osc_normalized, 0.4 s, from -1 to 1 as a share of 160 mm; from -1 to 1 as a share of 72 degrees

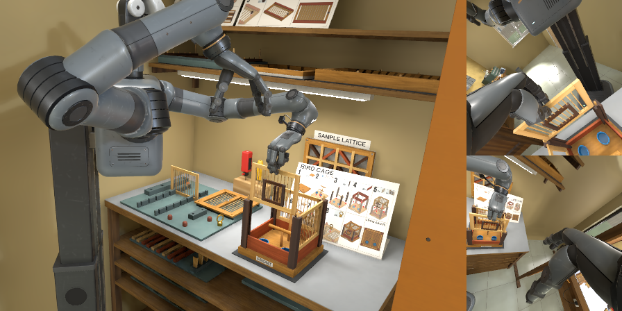R 301 -241 1441, 0 0 -100, 100 0 0, 96, tips 17 -13 122, 29 106 123, 6 107 125, -18 107 121. L 506 34 1191, -7 -5 -100, 81 57 -8, 0, tips 17 -38 123, 24 -55 125, 6 -54 125, -13 -36 61. Camera 94 -1092 1588, 22 93 -29, 98 -21 6

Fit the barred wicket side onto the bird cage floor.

[0.000, 0.000, 0.000, 0.000, 0.000, 0.000, -1.00, 0.000, 0.000, 0.000, 0.000, 0.000, 0.000, 0.000, 0.000, 0.000, 0.000, 0.000, 0.000, -0.001, -0.002, -0.062, -0.001, 0.002, -0.001, 1.00, 0.000, 0.000, 0.000, 0.000, 0.000, 0.000, 0.000, 0.000, 0.000, 0.000, 0.000, 0.000]
